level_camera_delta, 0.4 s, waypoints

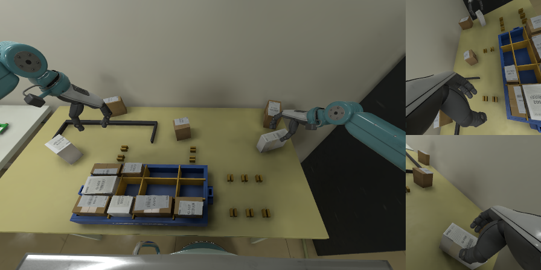R 300 511 415, -26 96 -9, -31 0 95, 53, tips 15 13 124, 21 81 125, 4 81 125. L -352 395 350, -27 94 -22, -73 -34 -59, 46, tips 15 -16 124, 21 -77 125, 4 -77 125. Base. Head 1 52. Camera 611, 0 79 62, 100 0 0

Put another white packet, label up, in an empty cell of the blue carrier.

R500518501500500500487t500506500i500492500m500492500 L500500500500500500501t500500500i500500500m500500500 E499500
